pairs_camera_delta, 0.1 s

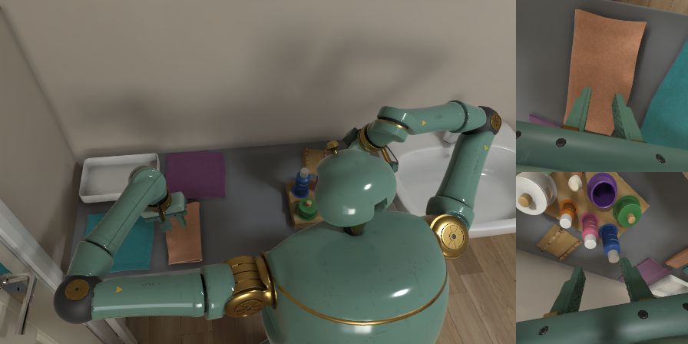R 220 -31 1025, -39 36 85, -56 63 -53, 48. L -230 148 1067, 16 59 79, -98 19 6, 30. Base. Camera 996, 6 -61 -79

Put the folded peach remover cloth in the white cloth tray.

R: position x=+0 y=+0 z=+0 rotation rx=+0.0 ry=-0.1 rz=+0.0 | L: position x=+25 y=-2 z=+2 rotation rx=-0.9 ry=-6.3 rz=+4.8 grip=+5 | base forward=+0 left=+0 turn_left=+0.0
